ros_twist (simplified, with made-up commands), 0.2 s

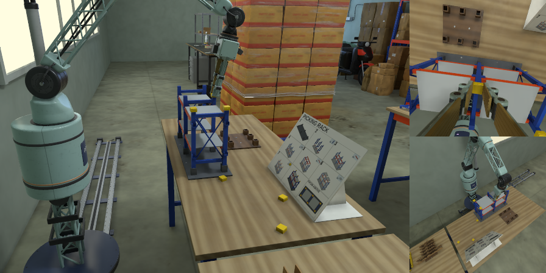R 770 -110 327, -22 2 -97, -9 -100 0, 26. Base. Camera 294 -1469 658, 28 89 -37, 96 -29 1

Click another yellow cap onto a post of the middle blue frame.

twist: {linear: {x: 0.000, y: 0.000, z: -0.007}, angular: {x: 0.00, y: 0.01, z: 0.00}}
gripper: {position: 0.040}
cmd_vel: {linear: {x: 0.000, y: 0.000}, angular: {z: 0.00}}
